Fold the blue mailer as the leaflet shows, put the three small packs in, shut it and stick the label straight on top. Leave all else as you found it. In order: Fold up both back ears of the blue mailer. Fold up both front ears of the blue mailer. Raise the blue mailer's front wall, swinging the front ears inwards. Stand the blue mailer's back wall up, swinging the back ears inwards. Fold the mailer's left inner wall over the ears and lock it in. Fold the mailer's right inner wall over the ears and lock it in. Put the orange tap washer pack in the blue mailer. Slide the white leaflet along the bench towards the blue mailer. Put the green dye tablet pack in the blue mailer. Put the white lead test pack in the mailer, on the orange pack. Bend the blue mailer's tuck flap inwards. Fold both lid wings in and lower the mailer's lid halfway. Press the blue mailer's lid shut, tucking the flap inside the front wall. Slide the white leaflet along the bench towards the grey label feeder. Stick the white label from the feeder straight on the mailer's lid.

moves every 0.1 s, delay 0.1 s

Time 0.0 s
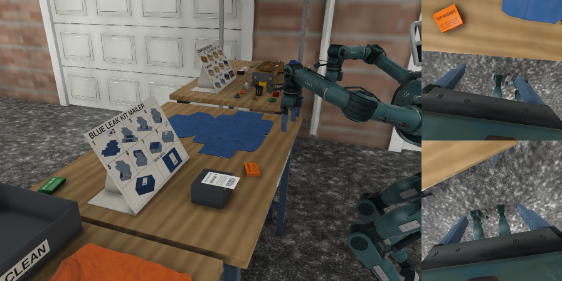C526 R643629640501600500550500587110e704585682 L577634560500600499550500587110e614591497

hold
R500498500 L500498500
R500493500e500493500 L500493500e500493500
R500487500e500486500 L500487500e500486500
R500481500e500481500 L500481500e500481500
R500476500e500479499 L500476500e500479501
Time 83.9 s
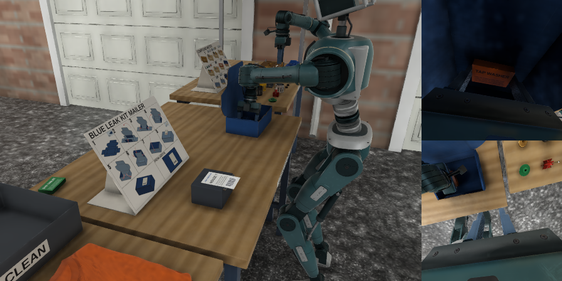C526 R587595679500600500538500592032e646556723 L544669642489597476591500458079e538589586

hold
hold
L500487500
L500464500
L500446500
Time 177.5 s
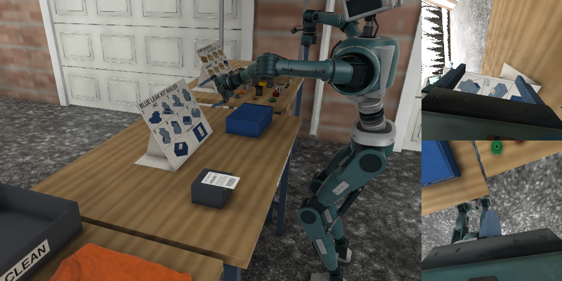C526 R624595693499600500544500590000e688553730 L493628646420551531547586481110e551574560

hold
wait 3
L501500500
hold
hold
hold
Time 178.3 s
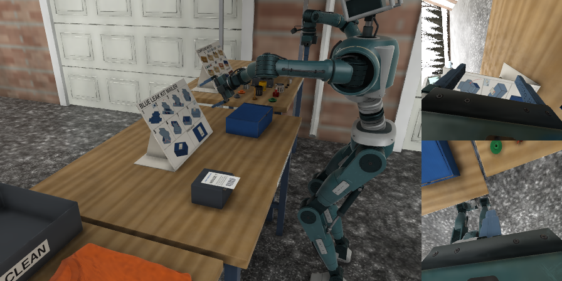C526 R624595693500600500544500590000e688553730 L493628646420551531548586481110e551574560

L487508504
L474516508e501511518
L468521510e502513522
L470518508
L477513500
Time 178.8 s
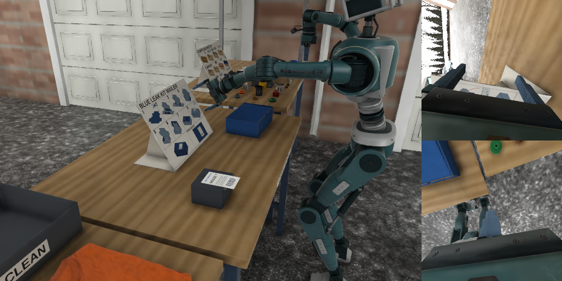C526 R624595693500600500544500590000e688553730 L483634649420551531548586481110e552577566

L483509493
L488505488
L491501485
L492500480
L490500474
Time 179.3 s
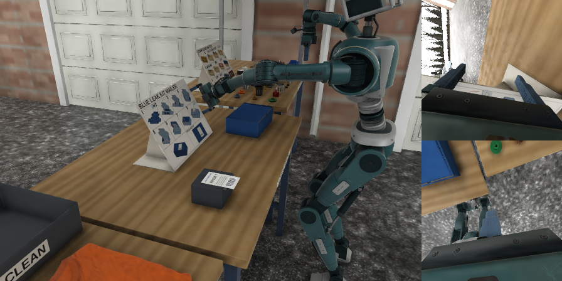C526 R624595693500600500544500590000e688553730 L475638644420551532548586481110e552581567

L488500468
L486500464e499495473
L485499462e499494475
L486499463
L486500462
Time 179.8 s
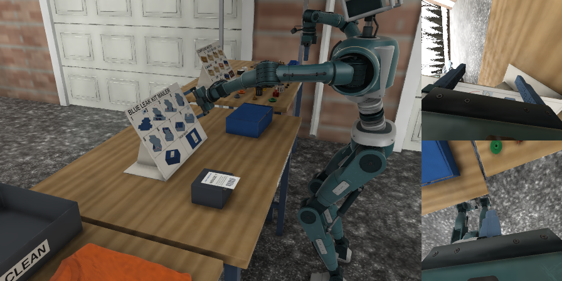C526 R624595693500600500544500590000e688553730 L468637627420551531547586481110e551579554

L486501462
L485501462
L485500463
L485499463
L485500462e503496484
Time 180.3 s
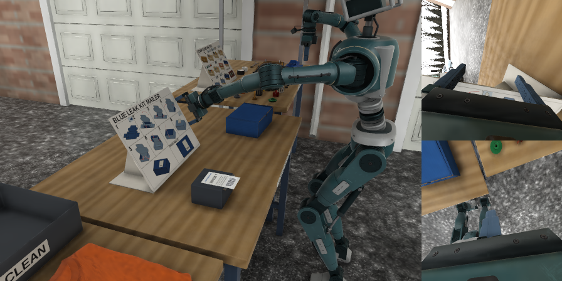C526 R624595693500600500544500590000e688553730 L460638607420551532548586481110e552579541

L486500462e503495485
L486500462e503497486
L486500464e502497489
Re500499499 L486500465e502495494
L489499471e501494497
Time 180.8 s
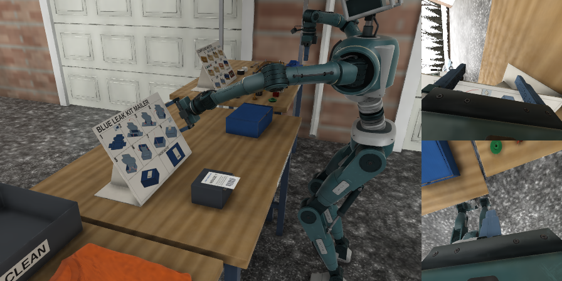C526 R624595693500600500544500590000e688553730 L452638587420551532548586481110e553577534

L492500477e499497499
L495499487500500501500e500497500
Le500499500
hold
L500501501
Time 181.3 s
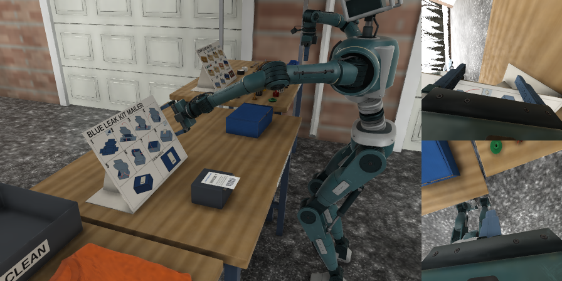C526 R624595693500600500544500590000e688553730 L449637579420551532547586481110e554575533

L502501501
L513495508500500499500
L526488512
L537480506
L539476496
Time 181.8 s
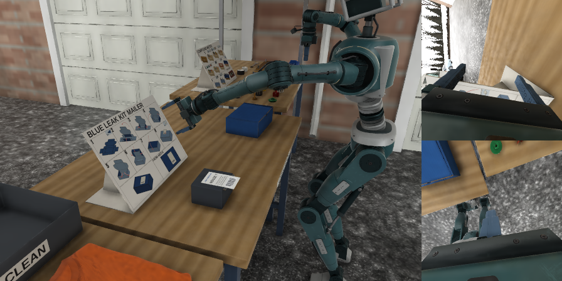C526 R624595693500600500544500590000e688552730 L457634582420551531548586481110e556574528

L527483495
hold
hold
hold
hold
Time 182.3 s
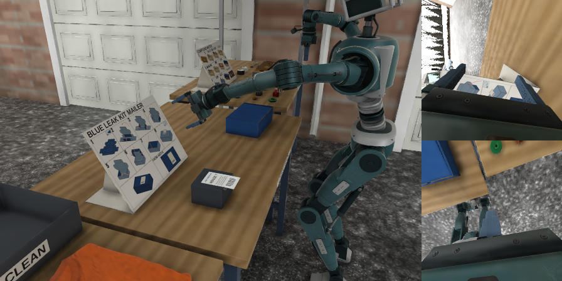C526 R624595693500600500544500590000e688552730 L466629581420551532548586481110e561571517

hold
B499501503
B497502513
B495503528
B492504542
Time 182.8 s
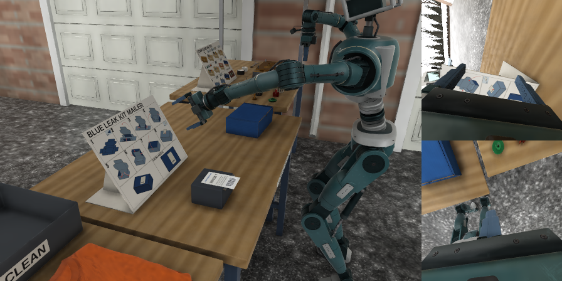C526 R622595691500600500542500591000e686552730 L467629575419551530548586482110e562571515

B490505554
B488506563
B487507570
B486507573
B486507574
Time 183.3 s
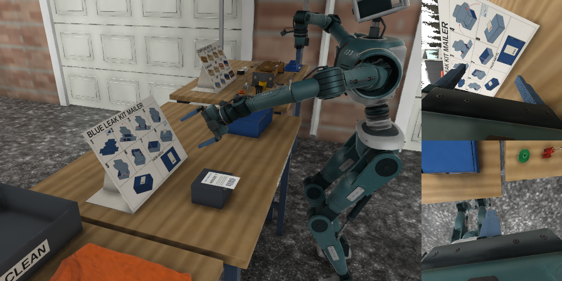C526 R607595674500600500521500598000e663552726 L482629526415551511551586494110e586571491

B487506571
B488506565
B490505555
B492504542
B495503529
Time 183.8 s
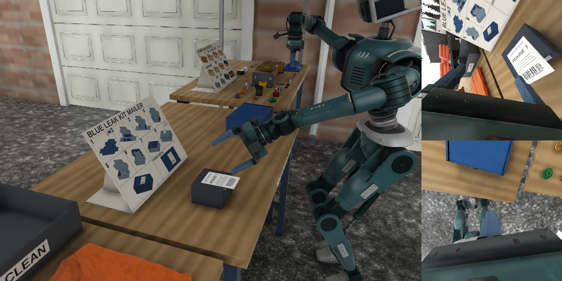C526 R596595652500600500497500600000e636552716 L509629479415551491551586506110e621571469

B497502516
hold
hold
hold
hold
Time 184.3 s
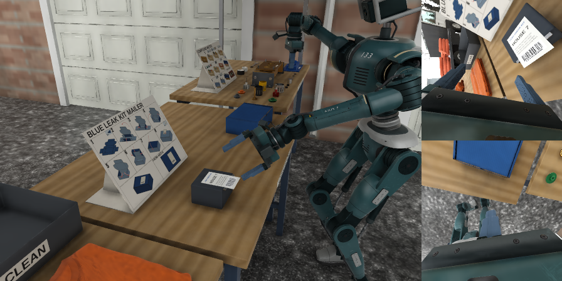C526 R595595649500600500493500600000e631552713 L515629472415551487551586508110e629571465

hold
L505502503500506504484
L511504507501511507467
L515506507501513509500
L515505508501514509460
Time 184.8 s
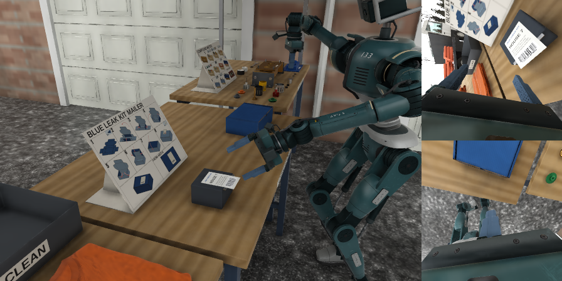C526 R595595649500600500493500600000e631552713 L518630474411546496546589504096e633574463

L514506508501514509500
L513504508501513508462
L513505507500511507500
L511503506500511507500
L511504505501510507472
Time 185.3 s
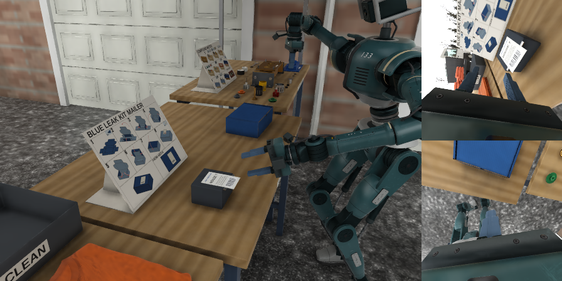C526 R595595649500600500493500600000e631552713 L525632478407532519532595496051e646589458

L513504505501511508500
L514504506501512508500
L509502503501507506500
hold
hold
